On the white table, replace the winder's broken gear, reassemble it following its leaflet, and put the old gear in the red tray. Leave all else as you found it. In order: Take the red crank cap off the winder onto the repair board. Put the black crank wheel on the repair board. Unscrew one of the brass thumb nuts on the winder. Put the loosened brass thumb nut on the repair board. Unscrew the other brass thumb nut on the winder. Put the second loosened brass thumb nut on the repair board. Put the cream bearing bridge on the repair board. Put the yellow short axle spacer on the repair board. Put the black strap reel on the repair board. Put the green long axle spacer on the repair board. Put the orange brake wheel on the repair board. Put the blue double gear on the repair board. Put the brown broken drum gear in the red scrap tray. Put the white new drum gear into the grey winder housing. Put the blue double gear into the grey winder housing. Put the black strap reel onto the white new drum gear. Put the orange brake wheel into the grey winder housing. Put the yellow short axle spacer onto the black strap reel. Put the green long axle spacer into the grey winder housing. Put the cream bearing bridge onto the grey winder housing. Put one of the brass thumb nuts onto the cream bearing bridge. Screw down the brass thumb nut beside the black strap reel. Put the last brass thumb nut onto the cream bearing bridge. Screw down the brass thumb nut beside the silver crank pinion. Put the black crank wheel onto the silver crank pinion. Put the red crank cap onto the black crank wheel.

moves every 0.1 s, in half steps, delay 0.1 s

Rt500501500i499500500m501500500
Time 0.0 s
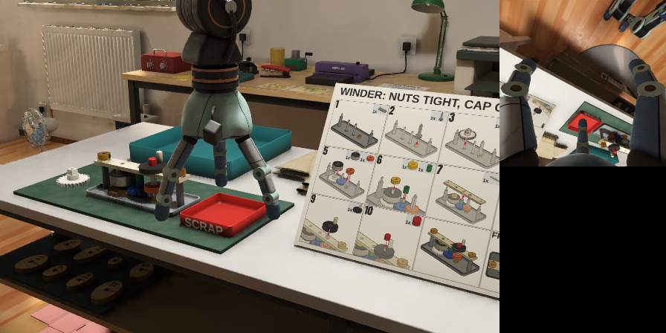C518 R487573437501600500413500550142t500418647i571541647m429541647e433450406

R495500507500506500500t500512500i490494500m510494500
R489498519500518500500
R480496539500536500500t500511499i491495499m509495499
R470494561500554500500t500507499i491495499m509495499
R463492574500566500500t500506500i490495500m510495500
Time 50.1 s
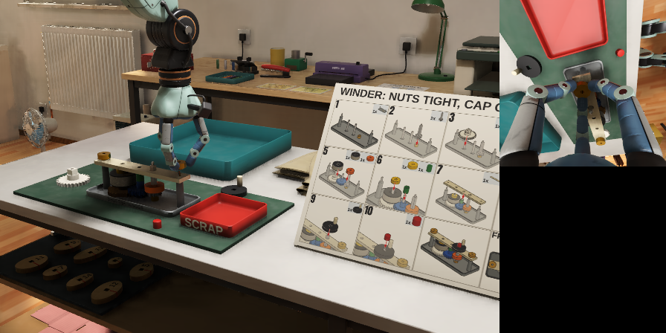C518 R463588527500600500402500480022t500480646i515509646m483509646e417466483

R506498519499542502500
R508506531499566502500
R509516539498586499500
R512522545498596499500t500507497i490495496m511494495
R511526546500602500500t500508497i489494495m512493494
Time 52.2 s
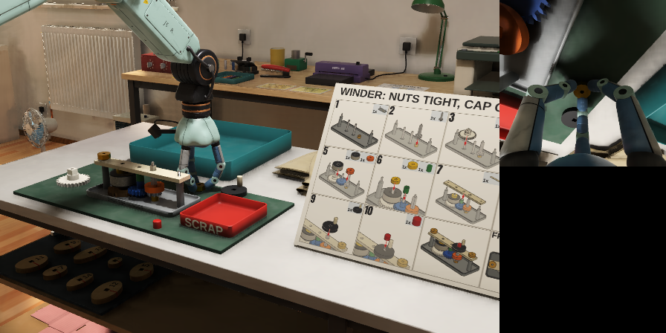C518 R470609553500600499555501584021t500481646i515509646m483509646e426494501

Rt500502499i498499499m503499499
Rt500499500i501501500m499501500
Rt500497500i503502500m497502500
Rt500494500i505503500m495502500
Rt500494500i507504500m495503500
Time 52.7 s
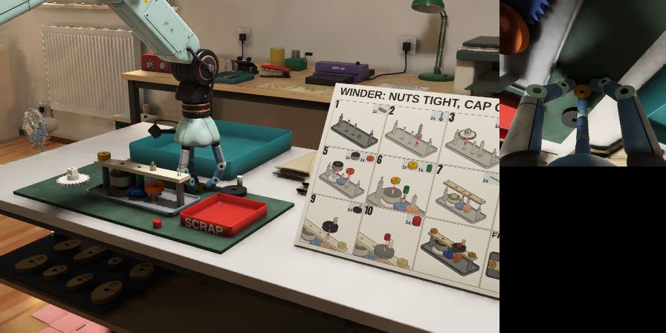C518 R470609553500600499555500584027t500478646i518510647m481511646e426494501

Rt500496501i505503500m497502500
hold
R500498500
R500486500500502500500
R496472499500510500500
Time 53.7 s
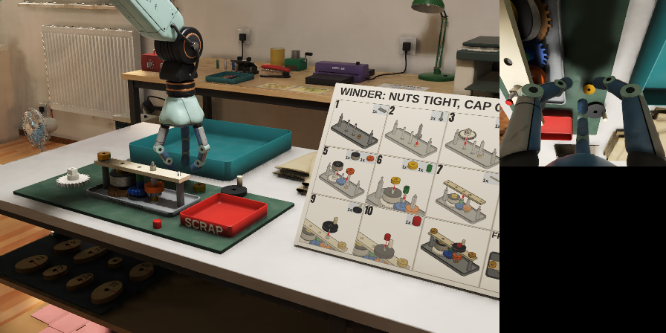C518 R461597554500600500591500541037t500473647i523513647m477513646e420484498

R416474504500610500500
R414476503500608500500
R412476503499612502500
R412476503499612502500
R416480504500608500500
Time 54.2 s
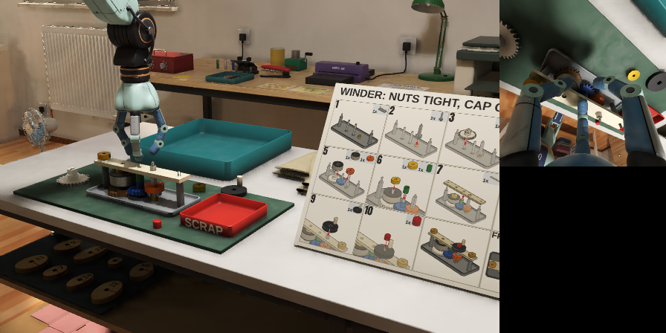C518 R437590555500600500582500443037t500473647i523513647m477513646e407472497

R425484503500594500500
R437490503499578502500
R459498502499556502500
R478506501500534500500
R491504501500516500500
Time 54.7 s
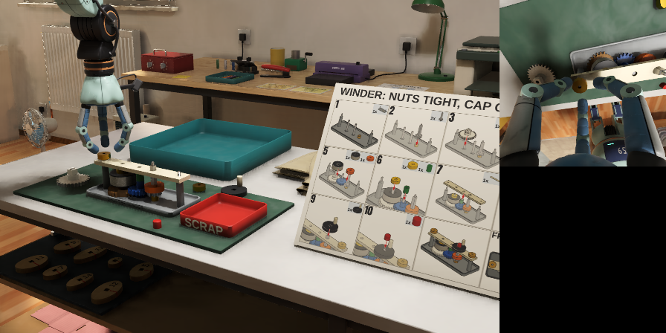C518 R421588555500600500522500402037t500473647i523513647m477513646e398466496

hold
hold
R500502500
R499510502
R497516501
R499518502500498500500
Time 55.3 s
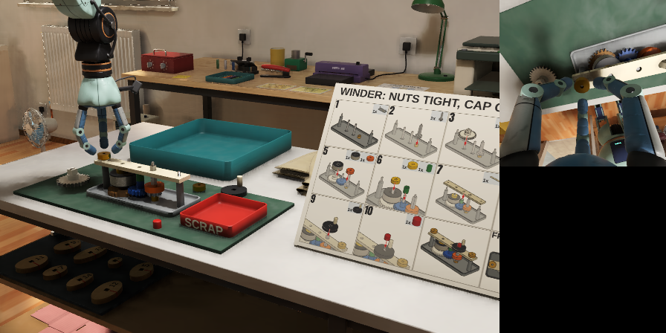C518 R420589556500600500520500402037t500473647i523513647m477513646e398467497

R500514500
R500508500
hold
R500500500
Rt500505500i496498500m504498500
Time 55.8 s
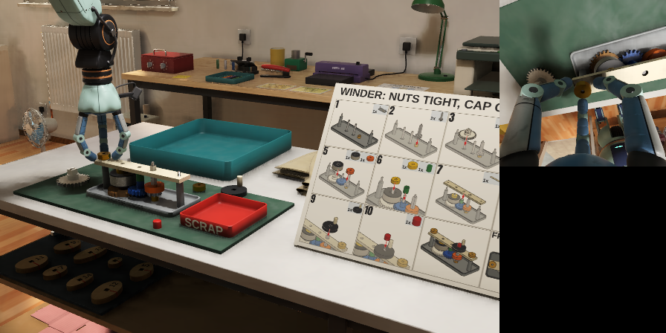C518 R420592556500600500521500402037t500473647i523513647m477513646e398468498

hold
Rt500506500i496498500m504498500
Rt500505500i496498500m504498500
Rt500505500i496498500m504498500
Rt500500499i496497500m504498500
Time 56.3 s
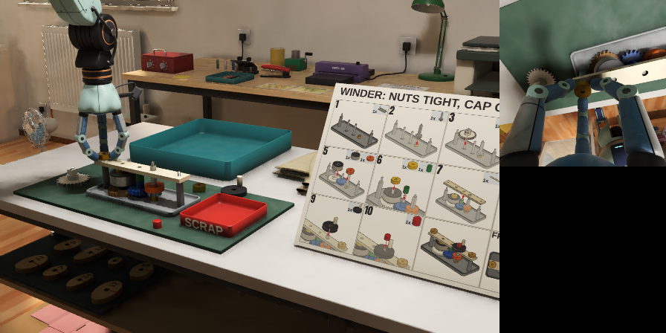C518 R420592556500600500521500402026t500480647i518511647m482511646e398468498

Ri496497500m499500500
Rt500505498i496498498m504497498
Rt500511496i491495495m510494495
Rt500513496i489494494m513493494
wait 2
Rm511493494
Rt500512495i488493493m513492493
Rt500513494i486492492m514491492
R501500498498496499500t500514493i484491491m516490491
R501500498500476500500
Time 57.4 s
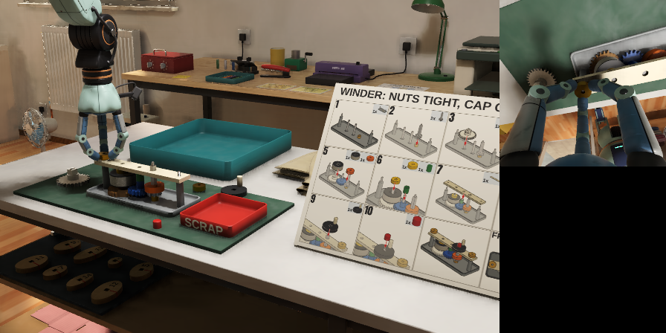C518 R420592556500600500521500402021t500481647i516509646m483509646e398468498

R500500500500450500500m516491491
R501498498500420500500t500514494i486490491
R501498498500396500500
R501500498500386500500m517493491
R501498498500382500500
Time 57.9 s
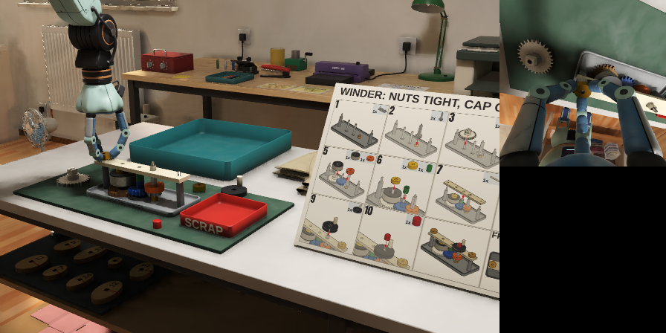C518 R420592556500600500577500436021t500482647i515510646m483508646e398468498

R500498500499382502500
R502500501499380502500
R502498501500384500500
R502498501502382501500i486489492m517494492
R502498501502382501500
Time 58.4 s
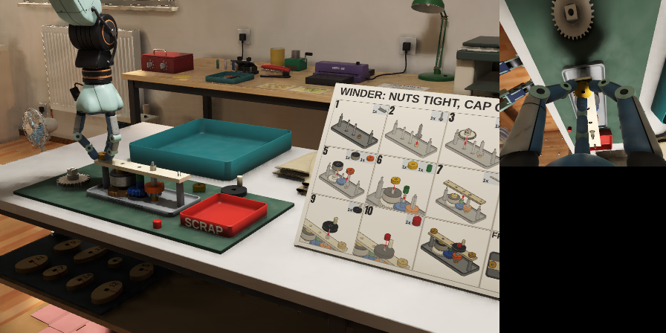C518 R420592556500600500592500540021t500482647i515510646m483508646e398468498

R502498501500384500500
R502498501500384500500
R501500503500382500500
R499500502502382501500
R499498502502382501500
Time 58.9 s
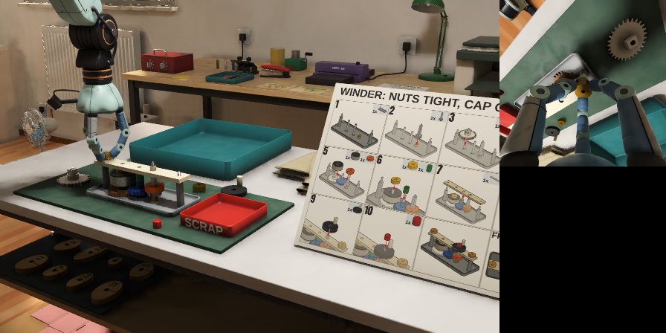C518 R420592555500600500497500600021t500482647i516509646m484509646e399468498

R499498502500384500500
R499500502500382500500
R499500502500384500500
R500498500500384500500
R500498500500384500500
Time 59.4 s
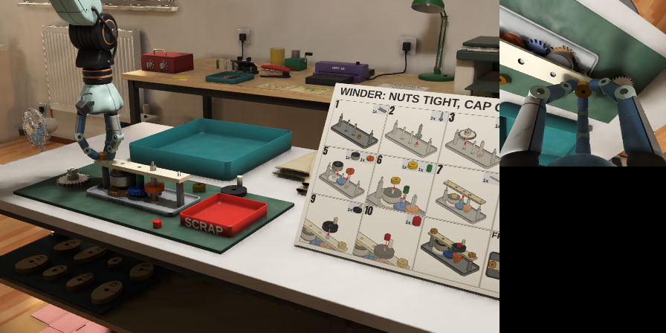C518 R420592556500600500415500552021t500482647i516509646m484509646e398468498

R498500499501384503500
R498500499501384503500
R498500499500386500500
R498500499500408500500
R498500499500434500500t500510495i488491493m512494494
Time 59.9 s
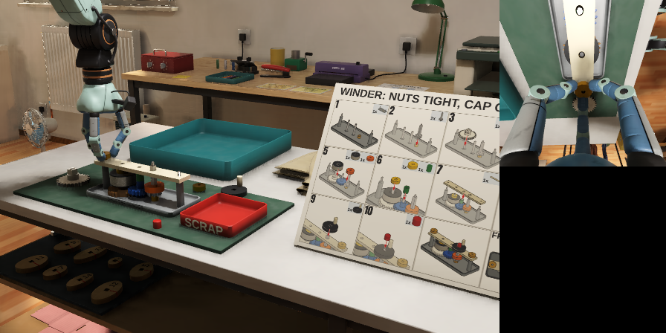C518 R420592556500600500416500446021t500482647i517509646m484510646e398468498

R501500498500464500500t500504498i496497498m504498498
Rt500499500i501501500m499501500
Rt500497500i503502500m497502500
Rt500495500i505502500m496503500
R498500499t500494500i505503500m495503500
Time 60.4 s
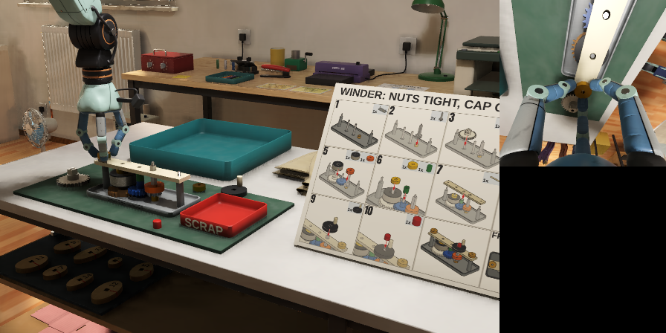C518 R420592556500600500426500433026t500479647i518511646m481511646e398468498

Ri503502500m497502500
Rt500498500
R502500501500504500500
R502500501500524500500
R500500500500550500500
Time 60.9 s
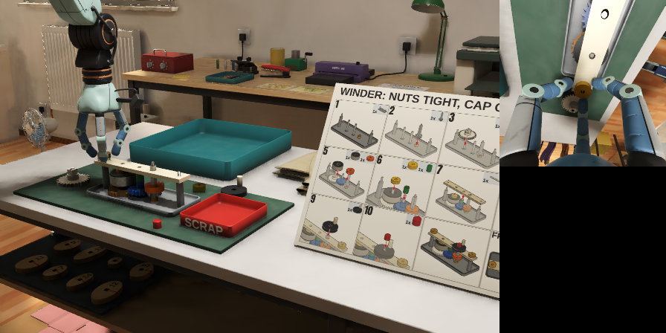C518 R420592556500600500423500436035t500474647i522513646m478513646e398468498

R500500500500580500500
R500500500500604500500
R500500500500614500500
R500500500500616500500
R500500500498614499500
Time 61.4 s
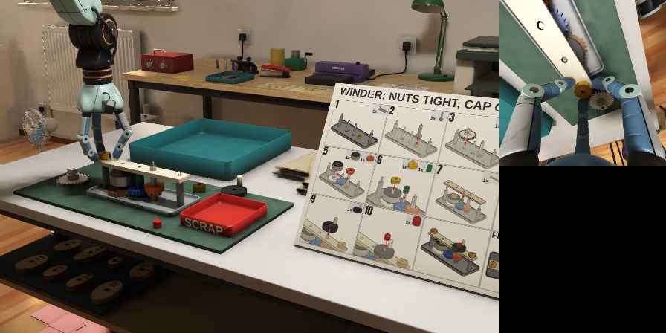C518 R420592556500600500404500527035t500474647i522513646m478513646e399468498

R500500500498616499500
R500500500500618500500
R500500500500616500500
R500500500500616500500
R500500500500618500500
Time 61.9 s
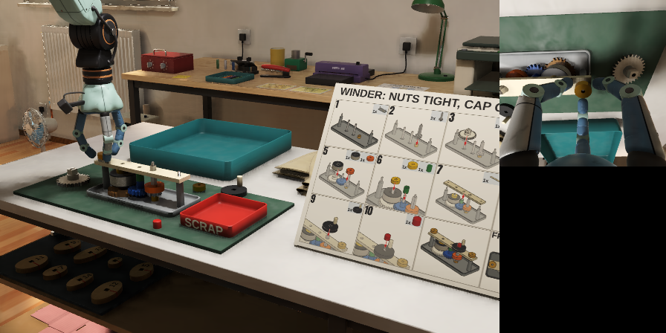C518 R420592556500600500469500595035t500474647i522513646m478513646e399468498

R500500500498616499500
R500500500498616499500
R500500500500616500500
R500500500501618498500
R500500500500618500500
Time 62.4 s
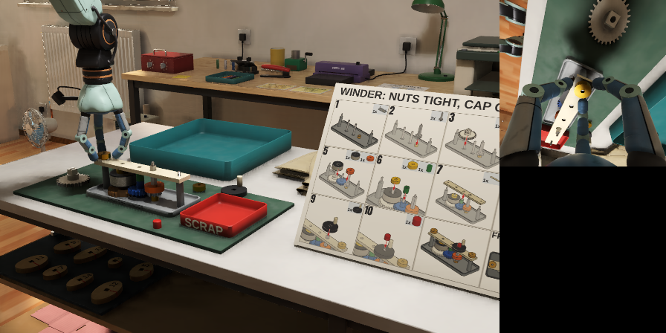C518 R420592556500600500570500572035t500474647i522513646m478513646e399468498

R500500500500618500500
R500500500500614500500
R500500500500614500500
R500500500498616499500
R500500500498616499500
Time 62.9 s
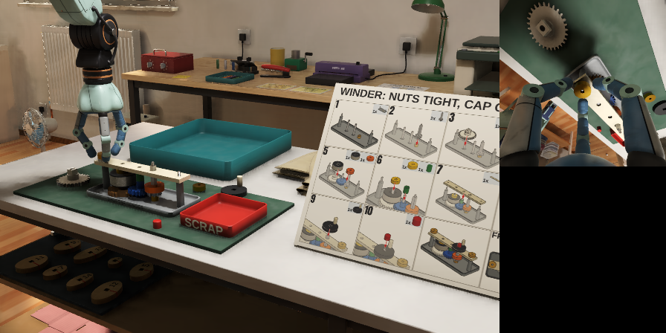C518 R420592556500600500592500461035t500474647i522513646m478513646e399468498

R500500500501616498500
R500500500501614498500
R498500499500592500500
R500500500500564500500t500506500i496497500m504498500
R500500500500536500500
